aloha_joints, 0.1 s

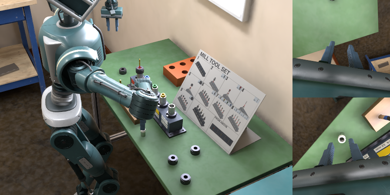R joints 97 56 -125 136 -109 68 -80, 289 -208 892, -1 0 -100, 30 95 0, 38. L joints 114 109 -103 128 -90 102 -88, 258 449 1027, -1 0 -100, -95 30 1, 34. Torso joints 434. Base. Camera 35 -1441 2014, 17 77 -61, 98 -21 0
[1.983, 1.901, -1.796, 2.231, -1.573, 1.789, -1.536, 0.31, 1.690, 0.981, -2.174, 2.376, -1.898, 1.182, -1.399, 0.34, 0.434, 0.000, 0.000, 0.000]

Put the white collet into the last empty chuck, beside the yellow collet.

[1.983, 1.900, -1.797, 2.230, -1.573, 1.789, -1.535, 0.31, 1.668, 0.973, -2.181, 2.360, -1.920, 1.168, -1.397, 0.34, 0.434, 0.000, 0.000, 0.000]
